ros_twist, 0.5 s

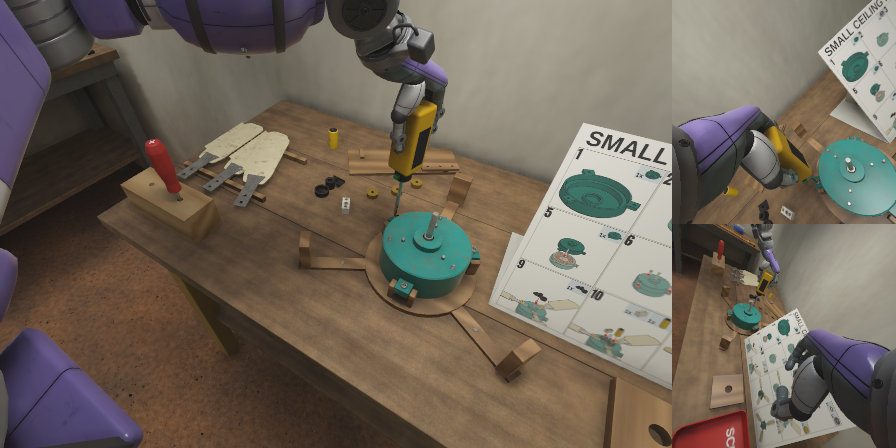R 463 -332 322, 0 0 -100, 61 79 0, 16, tips 17 25 106, 17 69 108, 6 44 74, -10 40 66. L 578 172 227, -2 -3 -100, -95 30 1, 37, tips 15 -20 125, 21 -71 126, 4 -71 126, -12 -67 122. Base. Head 32 47. Camera 161 43 491, 58 36 -73, 53 -85 0

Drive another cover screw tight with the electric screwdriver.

right_twist: {linear: {x: 0.000, y: 0.000, z: 0.000}, angular: {x: 0.00, y: 0.00, z: 0.00}}
right_gripper: {position: 0.016}
right_thumb: {thumb_x: 0.000, thumb_y: 0.000, thumb_z: 0.000}
right_index: {index_x: 0.000, index_y: 0.000, index_z: 0.000}
right_middle: {middle_x: 0.000, middle_y: 0.000, middle_z: 0.000}
right_ring: {ring_x: 0.000, ring_y: 0.000, ring_z: 0.000}
left_twist: {linear: {x: 0.004, y: 0.004, z: 0.001}, angular: {x: 0.01, y: 0.01, z: 1.93}}
left_gripper: {position: 0.021}
left_thumb: {thumb_x: 0.001, thumb_y: -0.003, thumb_z: -0.002}
left_index: {index_x: 0.000, index_y: 0.002, index_z: -0.001}
left_middle: {middle_x: 0.000, middle_y: 0.002, middle_z: -0.002}
left_ring: {ring_x: 0.000, ring_y: 0.002, ring_z: -0.001}
cmd_vel: {linear: {x: 0.000, y: 0.000}, angular: {z: 0.000}}
head: {pan: 0.00, tilt: 0.00}
